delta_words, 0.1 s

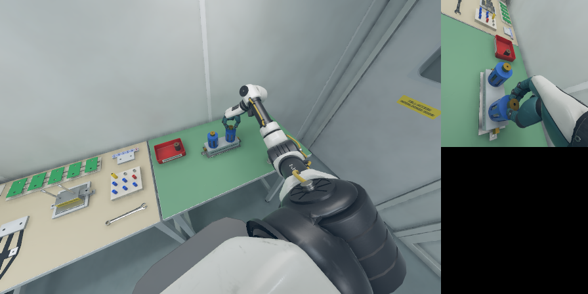R 58 554 602, 0 100 0, -99 0 16, 17, tips 16 32 124, 24 63 124, 6 65 125, -10 40 63, -21 40 58. Base. Head -34 50. Camera 701, 0 77 64, 100 0 0

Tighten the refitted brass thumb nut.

R left 1 up 1 near 1 cw 24 close 15t504539480i497482493m499478490r500500498l500500499 B500500500
